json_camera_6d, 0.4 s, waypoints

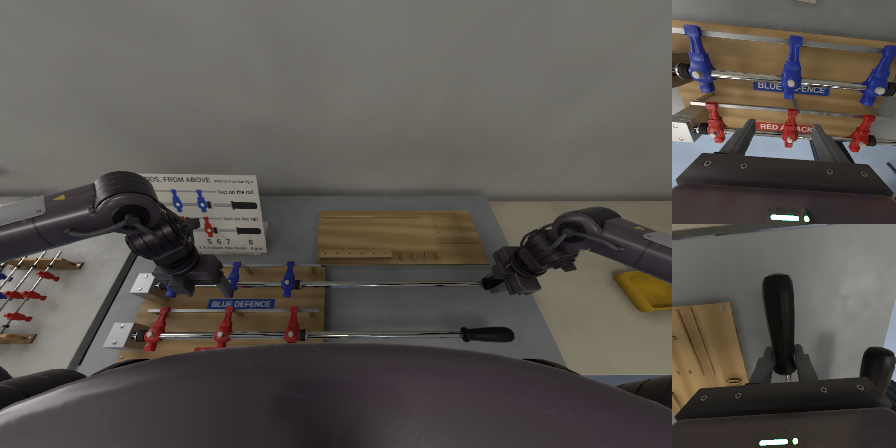R 443 168 649, 0 56 83, 1 83 -56, 29. L -303 159 547, 1 67 74, 100 0 0, 80. Base. Head 0 56. Camera 712, 0 -56 -83
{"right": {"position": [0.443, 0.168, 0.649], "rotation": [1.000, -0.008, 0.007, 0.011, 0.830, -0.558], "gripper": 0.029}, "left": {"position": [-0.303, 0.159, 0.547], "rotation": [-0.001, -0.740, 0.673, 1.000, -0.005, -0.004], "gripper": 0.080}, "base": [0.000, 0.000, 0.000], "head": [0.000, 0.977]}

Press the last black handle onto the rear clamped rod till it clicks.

{"right": {"position": [0.401, 0.168, 0.649], "rotation": [1.000, -0.009, 0.008, 0.011, 0.829, -0.559], "gripper": 0.015}, "left": {"position": [-0.303, 0.159, 0.546], "rotation": [-0.001, -0.740, 0.673, 1.000, -0.005, -0.005], "gripper": 0.080}, "base": [0.000, 0.000, 0.000], "head": [0.001, 0.975]}
